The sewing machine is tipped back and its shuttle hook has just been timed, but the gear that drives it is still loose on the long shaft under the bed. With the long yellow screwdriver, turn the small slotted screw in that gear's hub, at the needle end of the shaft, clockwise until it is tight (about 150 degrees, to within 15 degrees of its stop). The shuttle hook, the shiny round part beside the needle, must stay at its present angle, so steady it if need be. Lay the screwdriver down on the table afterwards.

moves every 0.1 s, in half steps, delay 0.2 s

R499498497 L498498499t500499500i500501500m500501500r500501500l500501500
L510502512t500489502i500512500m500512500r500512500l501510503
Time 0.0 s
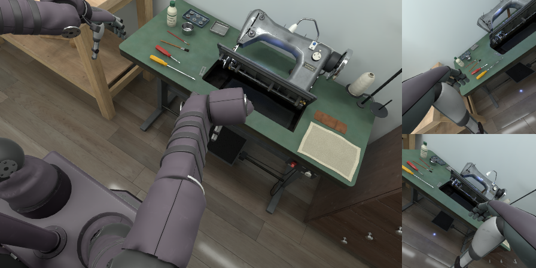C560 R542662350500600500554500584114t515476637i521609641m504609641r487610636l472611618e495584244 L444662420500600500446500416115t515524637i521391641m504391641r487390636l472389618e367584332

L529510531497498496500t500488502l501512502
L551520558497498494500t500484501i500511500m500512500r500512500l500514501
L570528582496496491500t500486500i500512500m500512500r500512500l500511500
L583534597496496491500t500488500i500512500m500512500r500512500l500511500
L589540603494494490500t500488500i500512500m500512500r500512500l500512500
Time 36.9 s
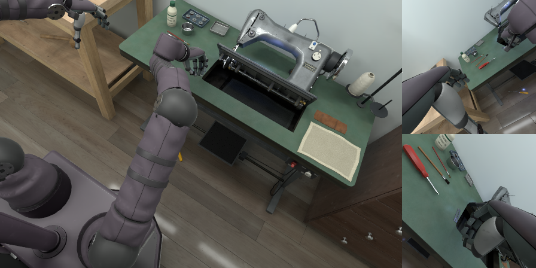C560 R524703436537592489545492589001t514530636i522547641m504545640r487546636l473549621e503620330 L428661430501600500446500416115t515524637i521391640m504390640r488390636l472389618e364585332

Rt503530490i497484491m501492496
Rt504534485i497481489m501490495
Rt504528486i497483490m500492495
Rt503518492i499487493m500494497
Rt503510495i501490495m501496498
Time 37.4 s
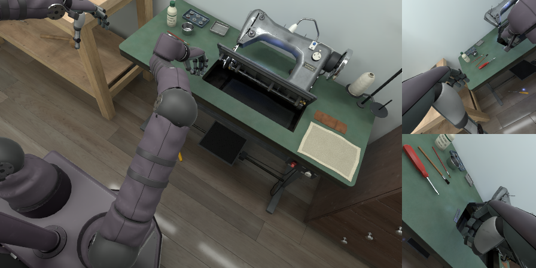C560 R524703436537592489545492589000t513541635i519545640m503543639r487546636l473549621e503620330 L428661430501600500446500416115t515524637i521391640m504390640r488390636l472389618e364585332

Rt502501499i500495498m501499500
Rt500492502i498502501m501500500
Rt499486504i499504502m500502501
hold
Ri500502501
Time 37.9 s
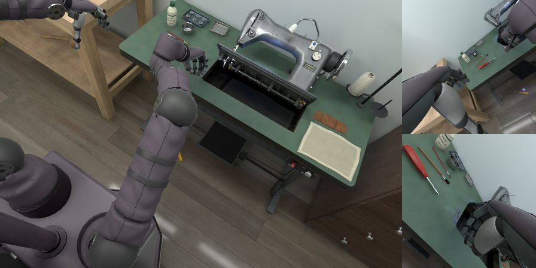C560 R524703436537592489545492589000t514539634i522545641m504543639r487546636l473549621e503620330 L428661430501600500446500416115t515524637i521391640m504390640r488390636l472389618e364585332

Rt501507498i499495498m500498499
Rt503525491i498487493m501494496
Rt505536484i497481488m501490494
Rt504527487i497485490m501492495
Rt503517493i498488494m500494497
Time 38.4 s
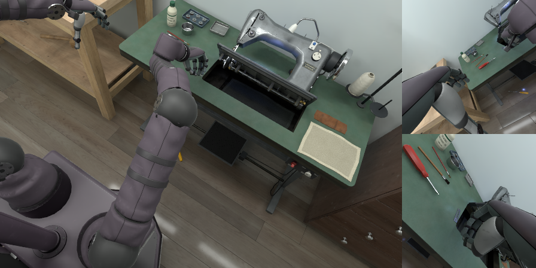C560 R524703436537592489545492589000t514539635i522543639m504543639r487546636l473549621e503620330 L428661430501600500446500416115t515524637i521391640m504390640r488390636l472389618e364585332

Rt503509496i502491496m500496498
Rt501501499i502495498m500498500
Rt500493501i500501500m500500501
Rt500488503i500504502m500502501
hold
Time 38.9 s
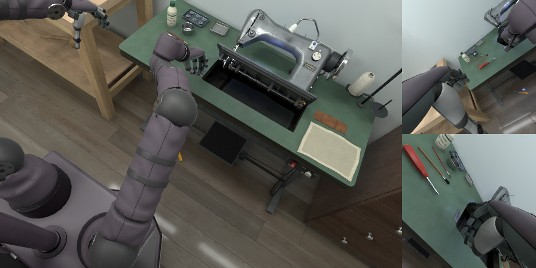C560 R524703436537592489545492589000t514538634i522545640m504544640r487546636l473549621e503620330 L428661430501600500446500416115t515524637i521391640m504390640r488390636l472389618e364585332

Rt500495502i500501501m500501500
Rt502515496i498491496m500496498
Rt504531488i497482490m501491495
Rt504534484i497481488m501490494
Rt503520492i495488493m501494497
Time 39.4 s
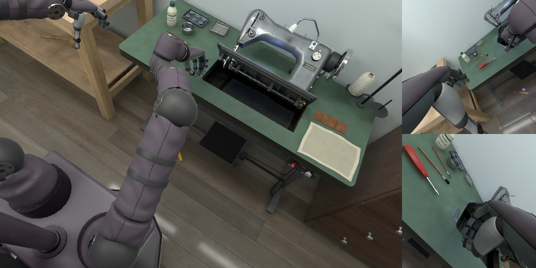C560 R524703436537592489545492589000t515540635i524542639m504543639r487546636l473549621e503620330 L428661430501600500446500416115t515524637i521391640m504390640r488390636l472389618e364585332

Rt501500501i498499500m501498499
Rt501490505i501502503m500501501
Rt499484506i501505504m500502501
Rt498478507i501508505m500504502
Ri502508504
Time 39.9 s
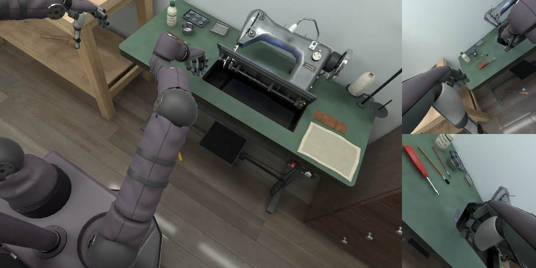C560 R524703436537592489545492589000t515552630i522538638m504541638r487546636l473549621e503620330 L428661430501600500446500416115t515524637i521391640m504390640r488390636l472389618e364585332

Rt498479506i502507504
hold
Rt497480505i502507504
Rt497480505i503508504m499505502
Ri503508504
Rt496481505i503508504
hold
Ri500501500
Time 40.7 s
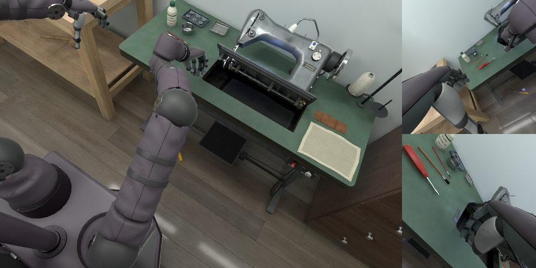C560 R524703436537592489545492589000t514547629i523540641m504540638r487546636l473549621e503620330 L428661430501600500446500416115t515524637i521391640m504390640r488390636l472389618e364585332

Rt501514496i498491495m501496498
Rt504529490i496483490m501492496
Rt505533486i495482488m501490494
Rt503523490i496493495m501490494
Rt500504499i500499500m501494497
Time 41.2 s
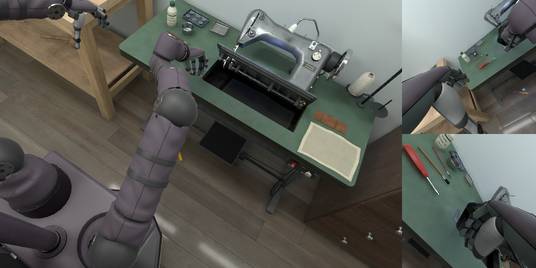C560 R524703436537592489545492589000t513543632i523535637m503546641r487546636l473549621e503620330 L428661430501600500446500416115t515524637i521391640m504390640r488390636l472389618e364585332

Rt500494503i501502502m501497499
Rt498486507i501507504m501501501
Rt497480507i501510504m500503501
Rt497478507i502509504m500504501
Ri502508504
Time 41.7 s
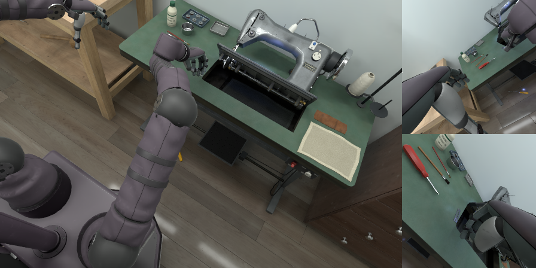C560 R524703436537592489545492589000t514553628i521536638m504540638r487546636l473549621e503620330 L428661430501600500446500416115t515524637i521391640m504390640r488390636l472389618e364585332

hold
Rt497480507i503508504m500504502
Rt496480507
Ri503508505
Rt496480506
hold
Ri500501500
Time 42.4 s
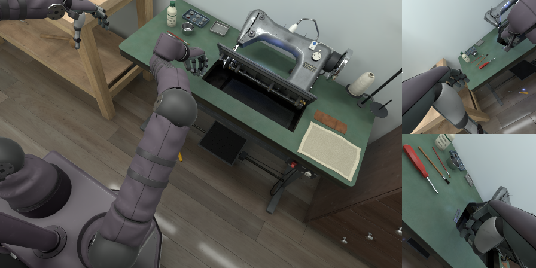C560 R524703436537592489545492589000t514549628i523540641m504541639r487546636l473549621e503620330 L428661430501600500446500416115t515524637i521391640m504390640r488390636l472389618e364585332

Rt499497502i499499499
Rt502515497i497491494m500496498
Rt505530490i495483489m501492495
Rt505533486i496483488m501490494
Rt505526488i500486491m501490494
